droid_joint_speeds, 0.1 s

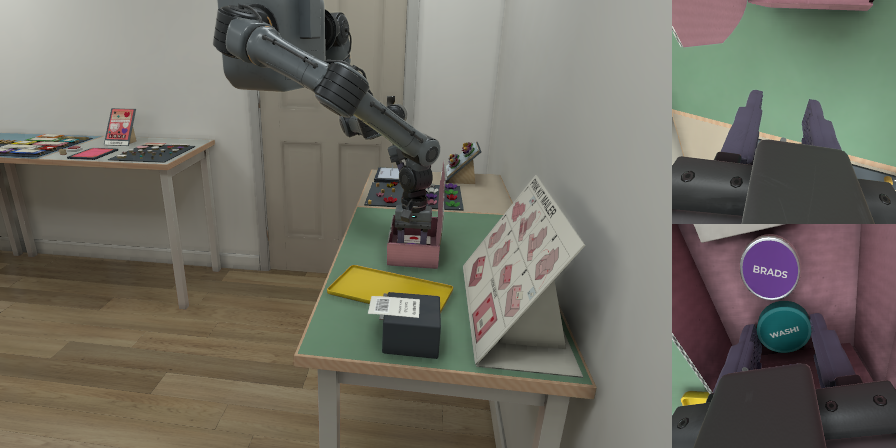R joints 72 14 -116 74 -57 -9 44, 464 -95 30, 0 0 -100, 96 29 0, 48. L joints 2 25 -49 124 66 -92 -94, 379 155 151, 35 -3 -94, -93 -15 -35, 40. Torso joints 649. Base. Camera 846 -1294 605, -42 83 -37, 89 45 -1

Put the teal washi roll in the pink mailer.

[-0.01, 0.01, 0.00, 0.01, 0.01, -0.01, 0.00, 0.32, 0.00, 0.00, 0.00, 0.00, 0.00, 0.00, 0.00, 0.58, -0.001, 0.000, 0.000, 0.00]
